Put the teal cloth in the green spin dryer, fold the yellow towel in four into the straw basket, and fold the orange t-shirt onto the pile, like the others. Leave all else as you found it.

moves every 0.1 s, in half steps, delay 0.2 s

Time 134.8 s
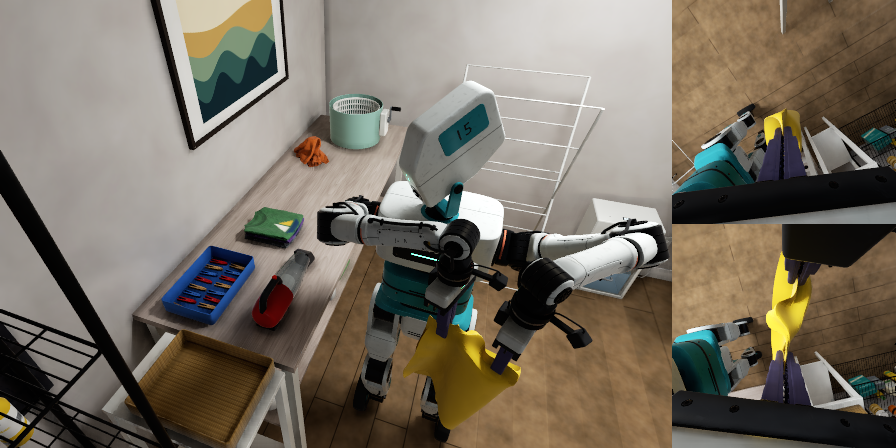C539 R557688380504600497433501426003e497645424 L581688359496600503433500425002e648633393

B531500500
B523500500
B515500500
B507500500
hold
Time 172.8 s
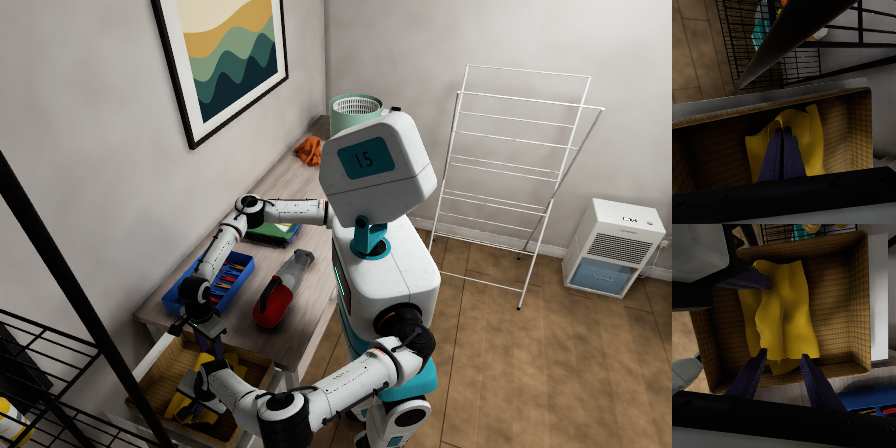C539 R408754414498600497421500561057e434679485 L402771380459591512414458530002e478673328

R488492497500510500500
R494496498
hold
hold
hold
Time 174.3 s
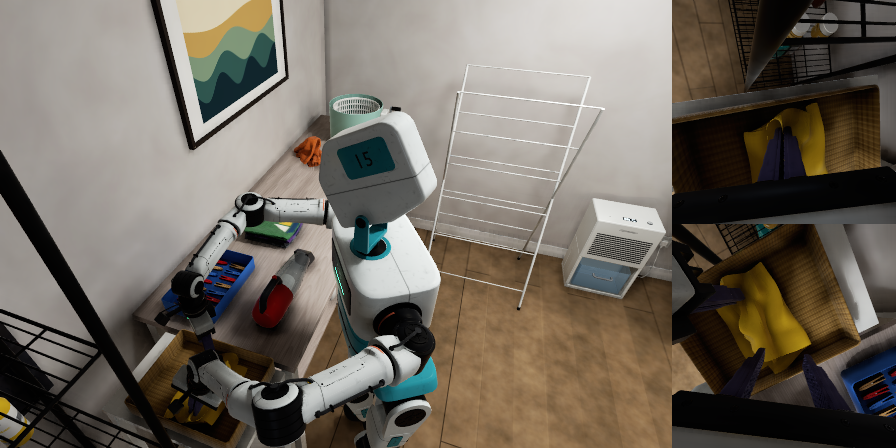C539 R405752418498600499445500584064e434677488 L402771381470595507410469532002e474673333

R503498514500518498500 L500498502497500492500
R501500514500518498500 L498500502495498492500
R501500512500518498500 L500500504495500492500
R503500512500518500500 L502502504497500492500
R501500510500518500500 L504504502497500492500
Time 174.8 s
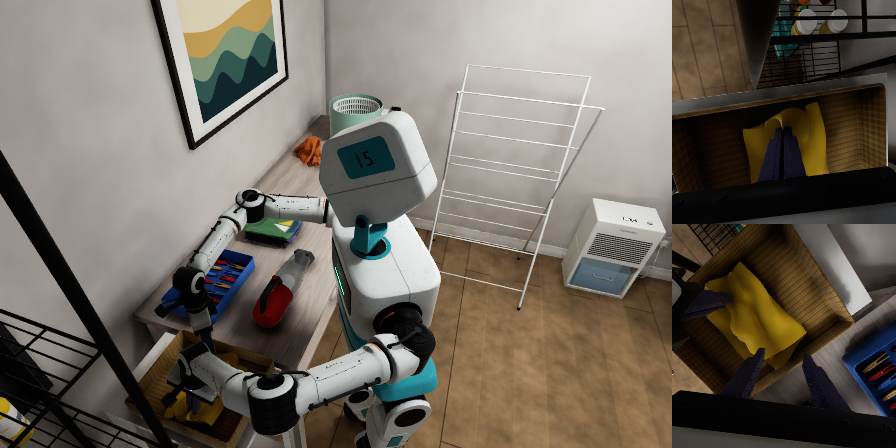C539 R406751422500600500462500592064e434676491 L401770382477597503408478533002e471674338

R501502508500520500500 L506506502497500492500
R501502508500520500500 L506506502497500492500
R501502508500518500500 L504506502495500492500
R502502506500518500500 L504506502495500492500
R502502506500518500500 L506506502497500490500
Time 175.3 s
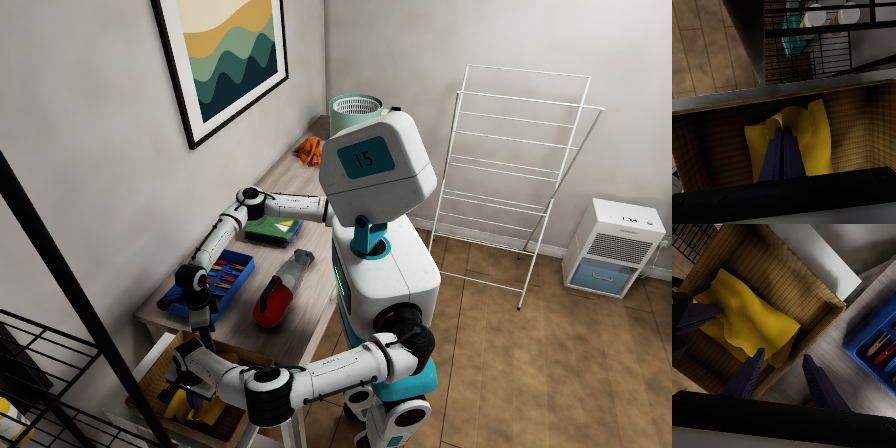C539 R406752424499600500479500598064e434676494 L403772383485599500407486533002e468675342

R502502506500518500500 L506508502497500490500
R501502508500518500500e502490506 L506508502497500492500
R501502508500520500500e502492506 L504506502495500492500
R501502508500518500500 L504506500495498492500
R502502506500516498500 L504506502496498494500
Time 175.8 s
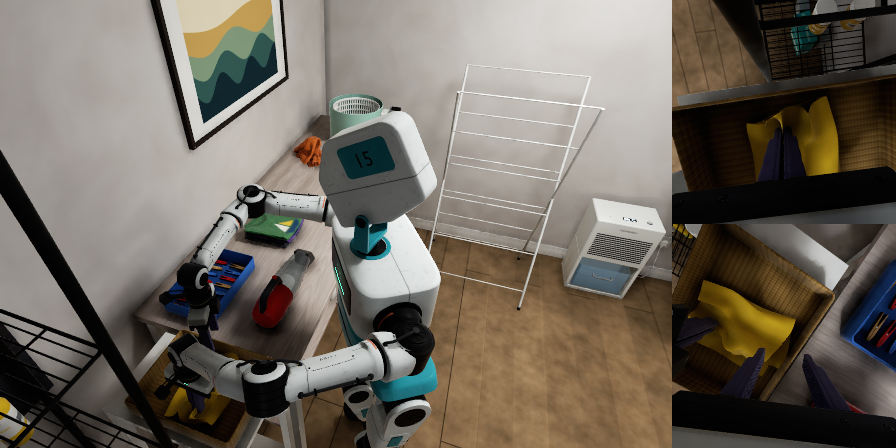C539 R407752426499600500497500600064e434675496 L404773384493600496406495533002e466678347

R502502504500512498500 L504504500496500494500
R502500502500506500500
L502504500
hold
hold
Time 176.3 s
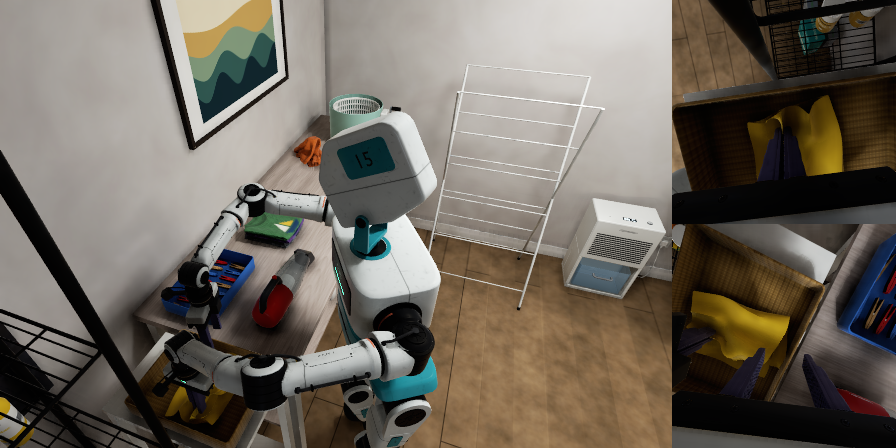C539 R407752427500600500506500600064e434675497 L404774384498600494406500533002e465679350

L500500500500500500514
L500500500500500500512
hold
hold
L500502498500500500514
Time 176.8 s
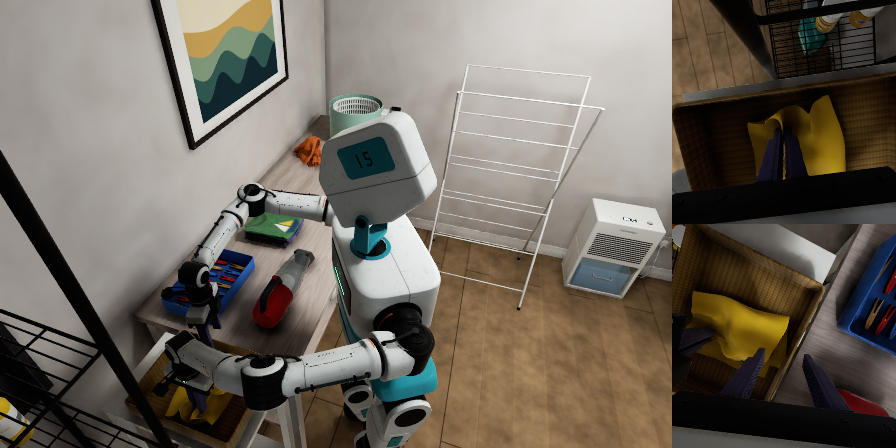C539 R407752427500600500505500600064e434675497 L405774384497600494406500533016e465679350

hold
hold
hold
hold
hold
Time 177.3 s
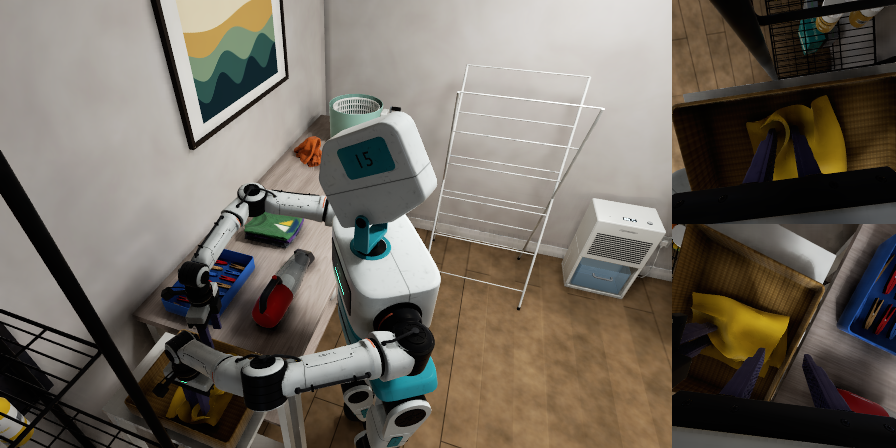C539 R407752427500600500505500600064e434675497 L405774384497600494406500533030e465679350

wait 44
L500502500500500500515
hold
hold
hold
L500502500500500500515
hold
L500502500500500500515
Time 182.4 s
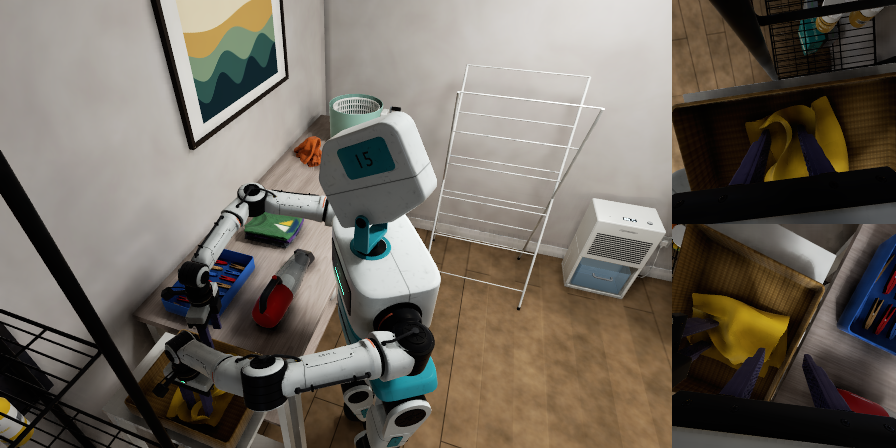C539 R407752427500600500505500600064e434675497 L405774384497600493406500533055e465679350

hold
L498502500500500500515
hold
L500500500500500500515
hold
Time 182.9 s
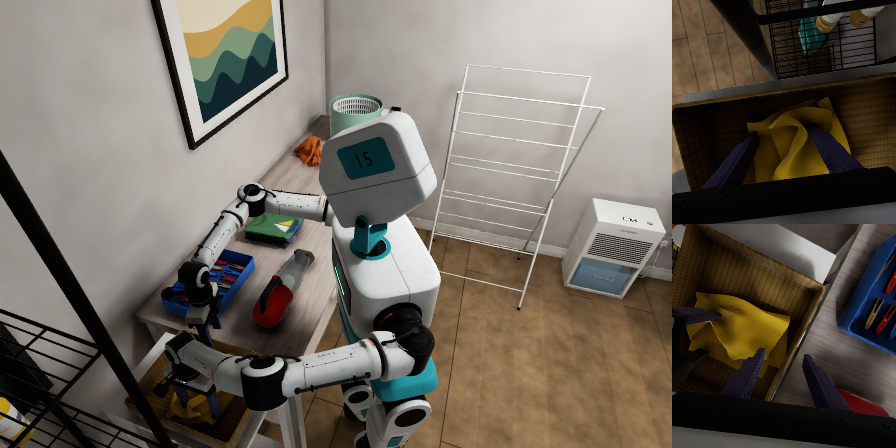C539 R407752427500600500505500600064e434675497 L405774384498600493406500533090e465680350

L500500500500500500513
hold
hold
hold
L500498500
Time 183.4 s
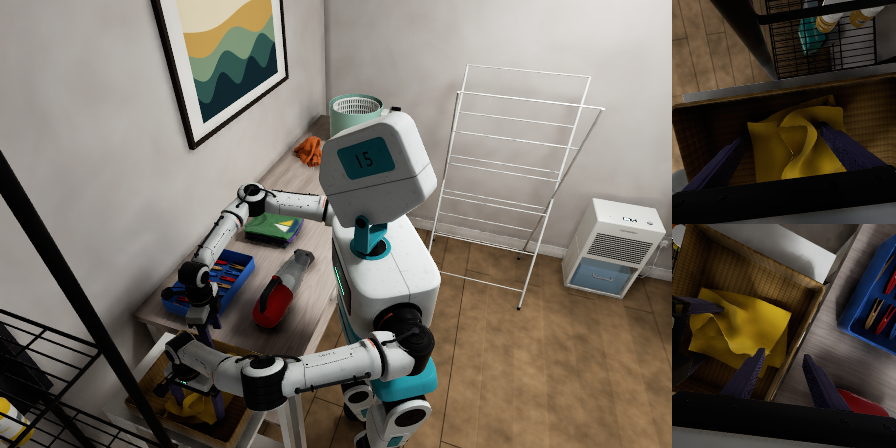C539 R407752427500600500505500600064e434675497 L405774384497600493406500533118e465679350

L500480500
L500456500
L500438502
L500432502
L500454500
L500482500
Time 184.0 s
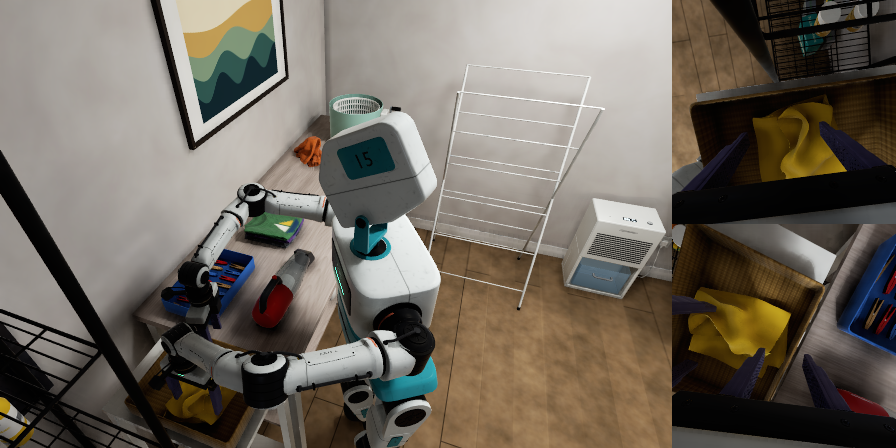C539 R407752427500600500505500600064e434675497 L405762384497600493406500533118e466673349

L500498500
hold
L500500500500500500496
L500502500500498500500
L500502500500496500489
L500502498500494500500
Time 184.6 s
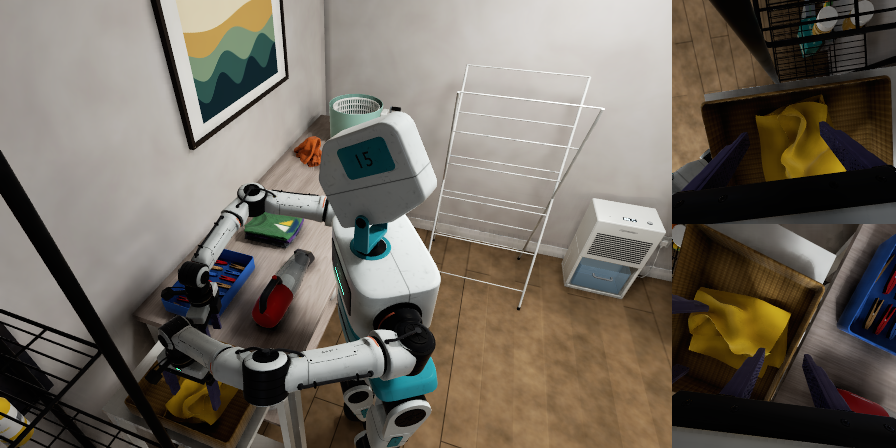C539 R407752427500600500505500600064e434675497 L405760384497600493405500533118e467672349

L500502498502494500493
L500504500502492500500
L500504500500492500493
L500502500500492500500
L500502500500492500493
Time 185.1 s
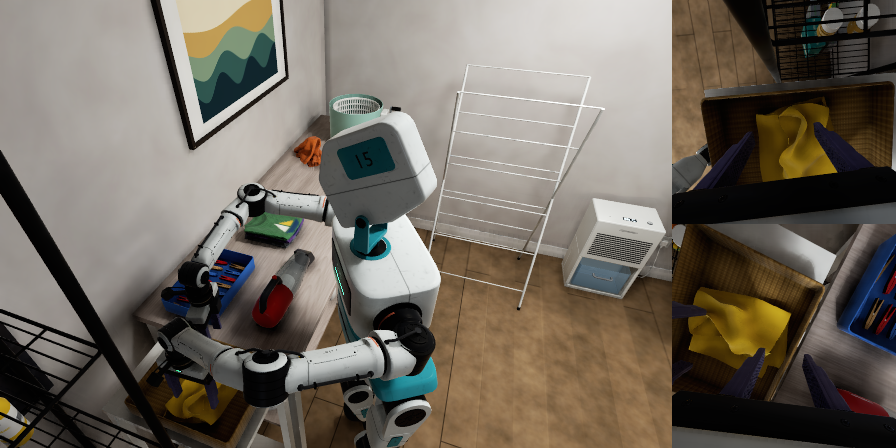C539 R407752427500600500505500600064e434675497 L405761384498600494404500526093e467672349

L500504498502492500500
L500504498502494500494
L500502500500492500500
L500502500500492500493
L500502500500494500500
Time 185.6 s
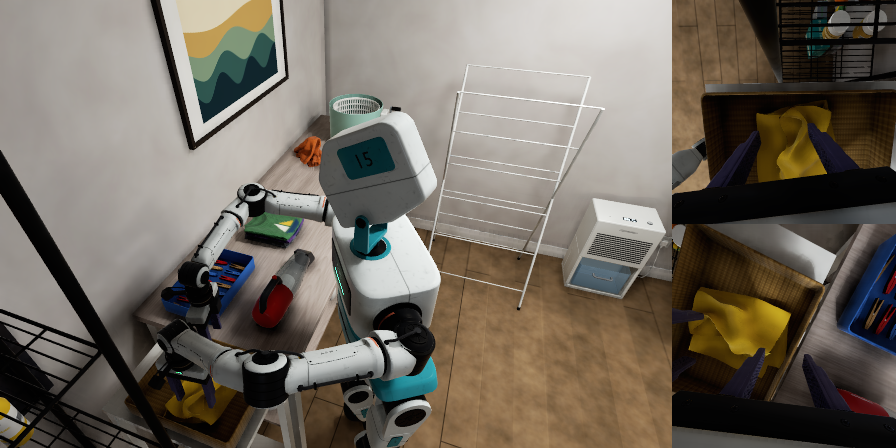C539 R407752427500600500505500600064e434675497 L405762384498600495402499519080e466673348

L500504498502492498493
L500504500502492498500
L500502500500492500493
L502502500500492500500
L502502500500494500493
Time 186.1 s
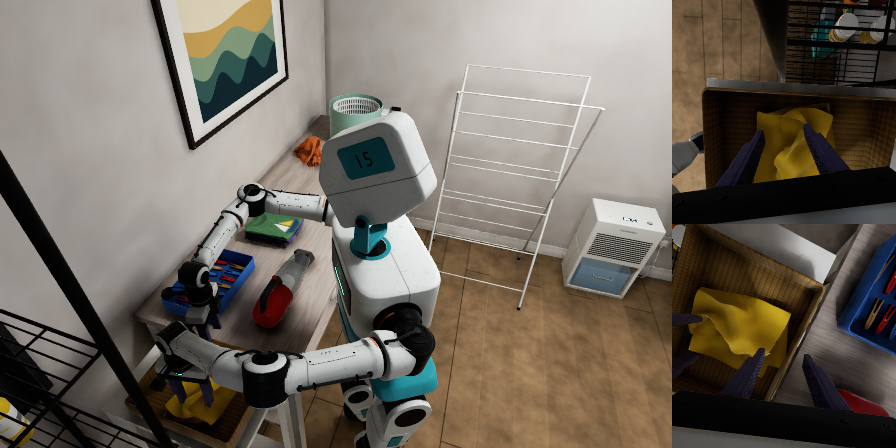C539 R407752427500600500505500600064e434675497 L405762383499600495401500512059e466673349

L500504500500492500500
L500504500500492500493
L500504500502492500500
L500504500502492500493
L500502498500494500500
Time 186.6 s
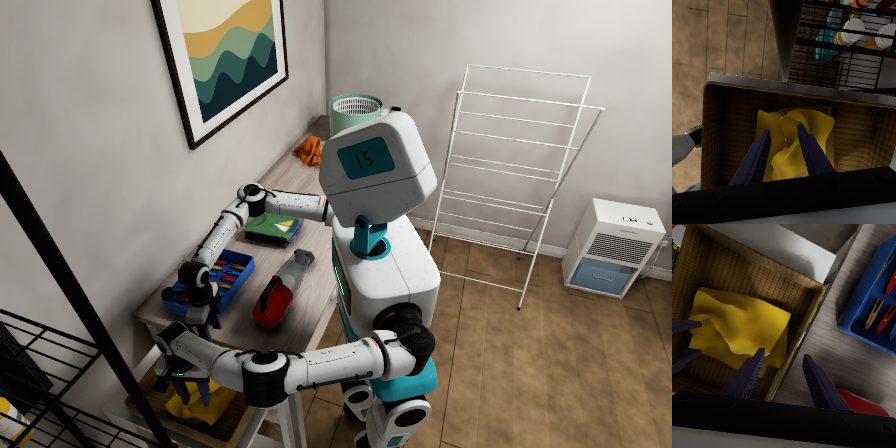C539 R407752427500600500505500600064e434675497 L405763383500600496400500505045e466674349

L500502498500494500493
L500502500500492500500
L500504500502492500487
L500510500500494500500
L500516498500498500489
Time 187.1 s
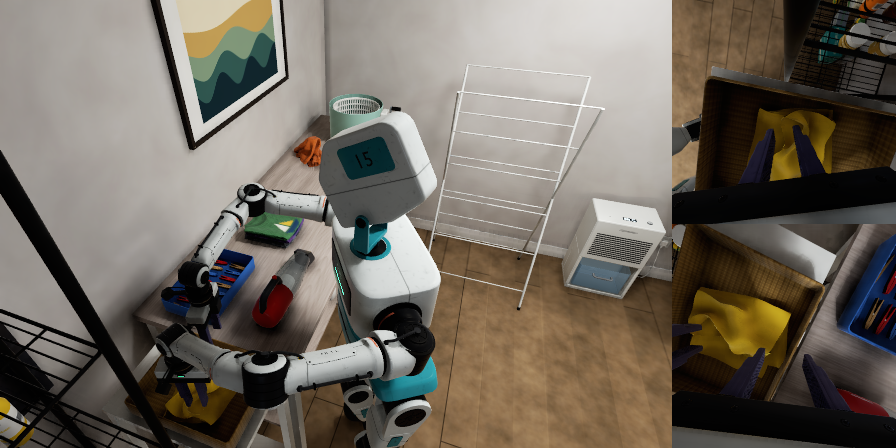C539 R407752427500600500505500600064e434675497 L405764383500600497400500498018e466674348

L498520500
L496520500500500500495
L496522502
L496522502
L496522502
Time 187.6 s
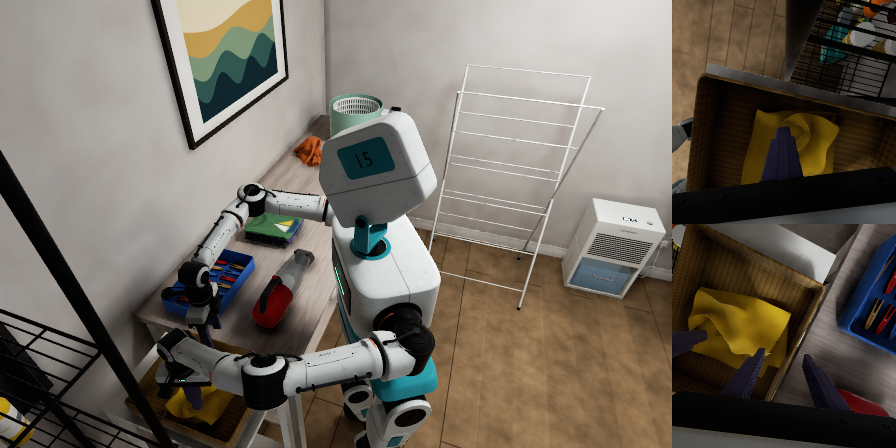C539 R407752427500600500505500600064e434675497 L404769383500600496400500497000e465677349

L496522502
L496520502
L494514500
L496508500
hold
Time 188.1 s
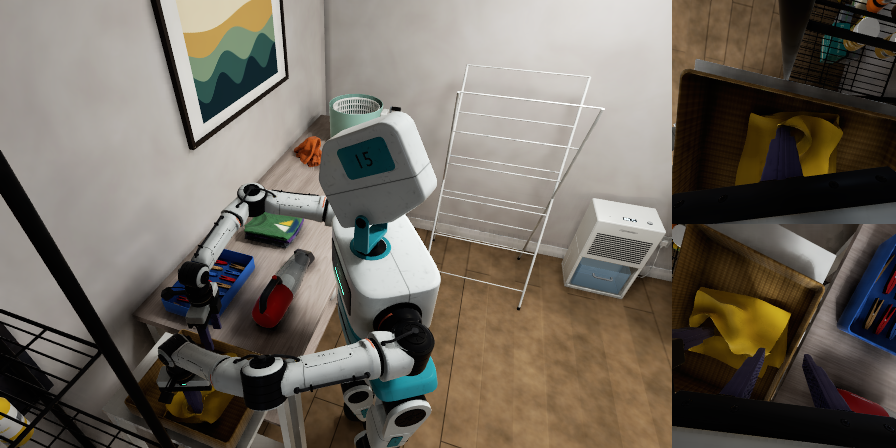C539 R407752427500600500505500600064e434675497 L403774384500600497400500497000e464681351

hold
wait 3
L500504498
hold
hold
L502502500
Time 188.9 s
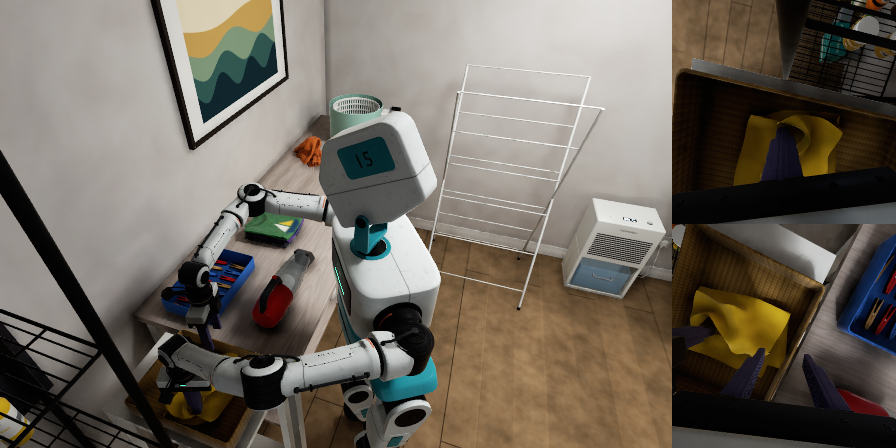C539 R407752427500600500505500600064e434675497 L403775384500600497400500497000e464681351

L502504500
hold
hold
L504502500
L508502499
L512502495
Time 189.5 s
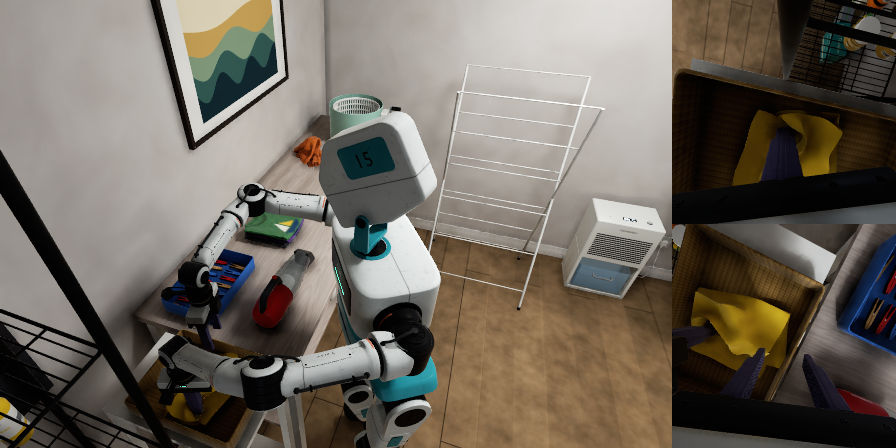C539 R407752427500600500505500600064e434675497 L403775384500600497400500497000e464681351

L517502493
L519504493
L518504495
L519504493
L519504493
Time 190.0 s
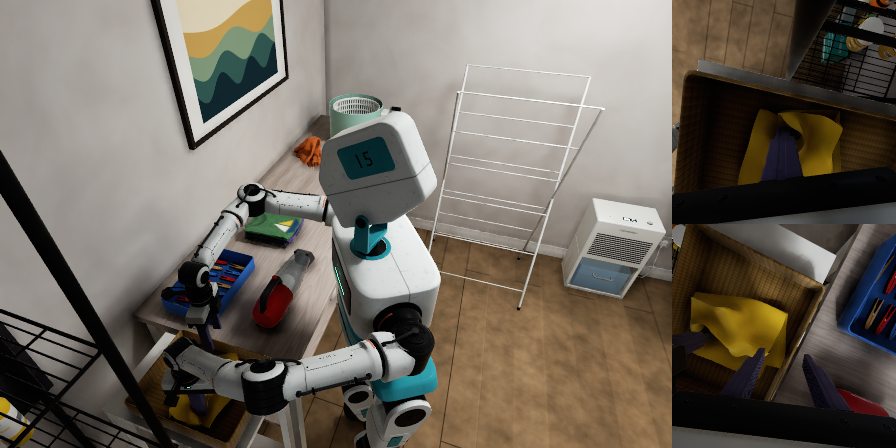C539 R407752427500600500505500600064e434675497 L407776382499600497400499497000e466679347

L521504493
L521506493
L521506493
L521506493
L518506495
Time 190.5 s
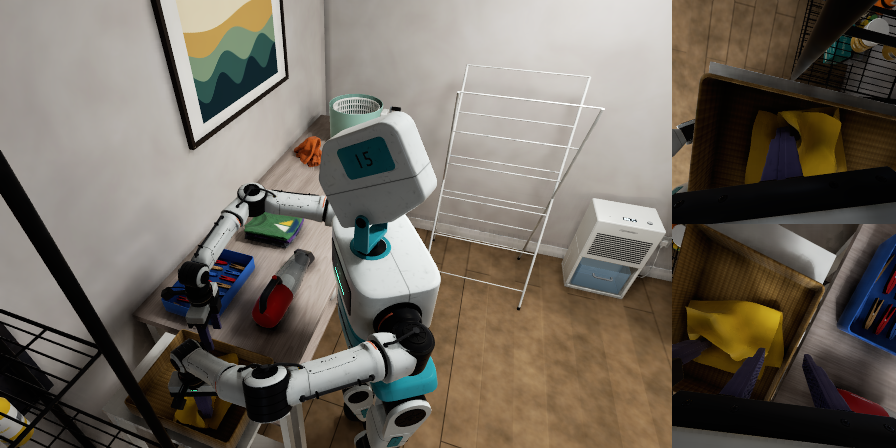C539 R407752427500600500505500600064e434675497 L412776381499600497400499497000e468677343

L514506495
L510506497
hold
hold
L504490498
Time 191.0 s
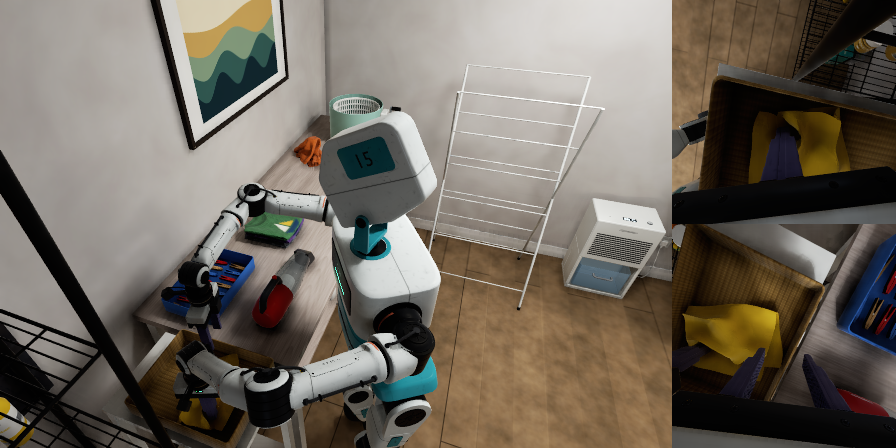C539 R407752427500600500505500600064e434675497 L414776380499600497400499497000e469676341

L504476498
L500462500
L500456500
L500458500
L498464500
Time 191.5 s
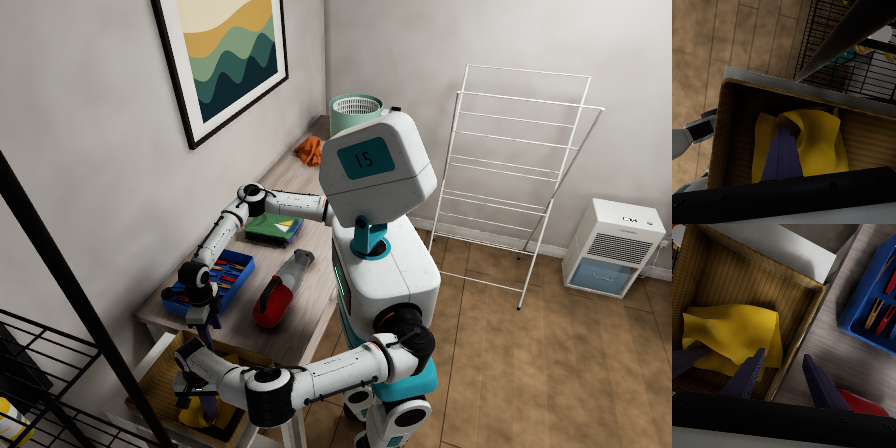C539 R407752427500600500505500600064e434675497 L415770380500600497400500497000e470673340

L500480500
hold
hold
hold
L498502500500502500514
